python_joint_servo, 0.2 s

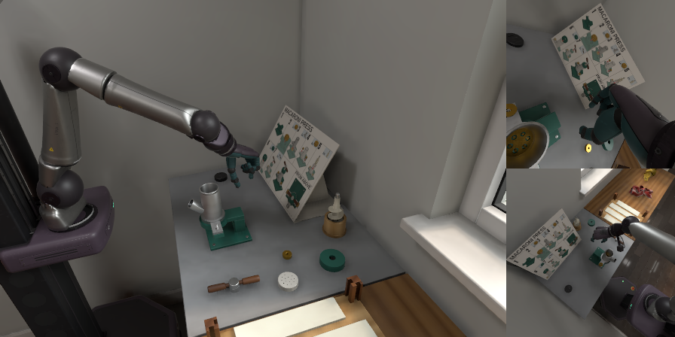R joints 15 21 -6 94 41 44 -81, 578 -99 201, 7 -10 -99, 84 54 0, 27, tips 15 18 124, 15 76 125, 6 44 74, -10 40 66, -22 39 60. Torso joints 613. Base. Camera 403 -882 700, 22 84 -50, 96 -28 -5
arm.servo_j([0.264, 0.365, -0.110, 1.639, 0.723, 0.770, -1.406])
arm.gripper.move(0.027)
arm.move_thumb(0.015, 0.018, 0.124)
arm.move_index(0.015, 0.076, 0.125)
arm.move_middle(0.006, 0.044, 0.074)
arm.move_ring(-0.010, 0.040, 0.066)
arm.move_little(-0.022, 0.039, 0.060)
torso.move(0.613)
base.move(0.000, 0.000, 0.000)

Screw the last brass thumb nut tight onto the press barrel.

arm.servo_j([0.358, 0.566, -0.113, 1.450, 0.788, 0.866, -1.529])
arm.move_ring(-0.010, 0.040, 0.065)
arm.move_little(-0.021, 0.039, 0.060)
